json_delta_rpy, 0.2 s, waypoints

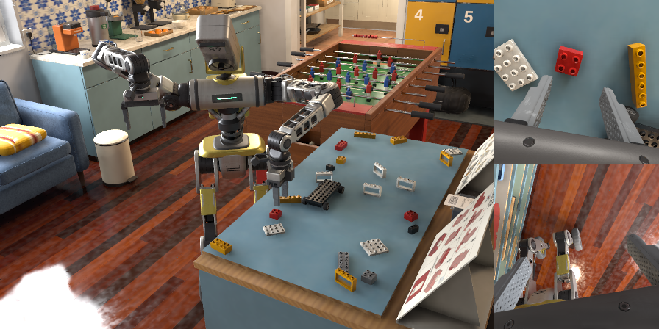R 377 -273 1141, 0 0 -100, 0 -100 0, 110. L 515 165 902, 0 0 -100, -87 49 0, 55. Base. Camera 1922 48 1743, -89 1 -45, 4 100 -5

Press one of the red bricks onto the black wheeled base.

{"left": {"position": {"x": 4.2, "y": -14.2, "z": -25.0}, "rotation": {"roll": 0.0, "pitch": -0.5, "yaw": -1.5}}}
